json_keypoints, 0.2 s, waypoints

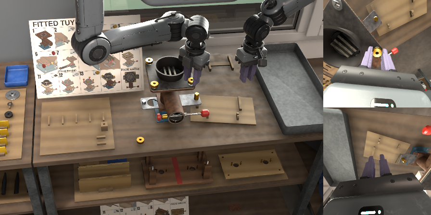R 99 -272 998, 0 0 -100, -24 97 0, 18. L 102 -71 1008, 0 0 -100, -75 -66 0, 27. Base. Camera -1114 289 2075, 71 -15 -69, -17 -98 4
{"right": {"points": [98.7, -271.5, 1118.1, 103.3, -289.8, 998.1, 94.1, -253.2, 998.1]}, "left": {"points": [101.4, -70.9, 1128.3, 84.2, -86.8, 1008.3, 119.6, -55.9, 1008.4]}, "base": [0.0, 0.0, 0.000]}

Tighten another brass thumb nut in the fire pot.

{"right": {"points": [98.5, -271.2, 1118.1, 103.0, -289.5, 998.1, 93.8, -252.9, 998.1]}, "left": {"points": [101.7, -70.5, 1128.6, 92.4, -74.0, 1008.6, 111.5, -68.3, 1008.6]}, "base": [-0.2, 0.0, 0.000]}
